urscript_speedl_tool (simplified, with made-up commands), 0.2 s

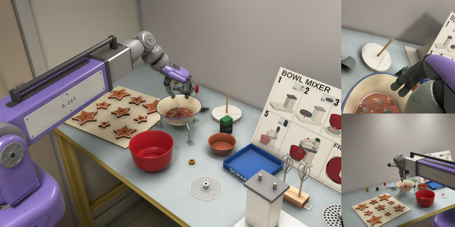R -5 684 1137, 0 100 -1, 100 0 1, 32, tips 15 24 121, 24 71 123, 6 71 123, -8 31 78, -18 32 70. Base. Camera 1683, -3 56 83, 100 5 0

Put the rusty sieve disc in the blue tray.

speedl(in_tool([-0.056, -0.026, 0.032, -0.01, 0.03, 0.02]), a=5)
rq_move(168)
set_thumb([0.000, 0.000, 0.000])
set_index([0.000, 0.000, 0.000])
set_middle([0.000, 0.000, 0.000])
set_ring([0.000, 0.000, 0.000])
set_little([0.000, 0.000, 0.000])
set_base([0.000, 0.000, 0.00])
